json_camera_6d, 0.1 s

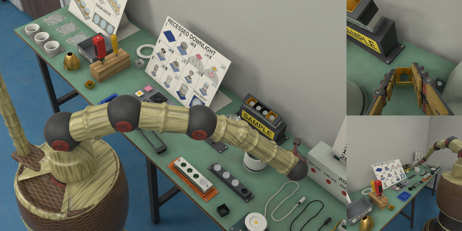R 467 156 1815, 15 -10 98, 98 15 -14, 34. Base. Camera 2287, -1 -67 -74
{"arm": {"position": [0.467, 0.156, 1.815], "rotation": [0.137, -0.983, -0.125, 0.979, 0.154, -0.137], "gripper": 0.034}, "base": [0.000, 0.000, 0.000]}

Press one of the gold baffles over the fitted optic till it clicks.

{"arm": {"position": [0.466, 0.155, 1.814], "rotation": [0.136, -0.983, -0.125, 0.979, 0.153, -0.138], "gripper": 0.026}, "base": [0.000, 0.000, 0.000]}
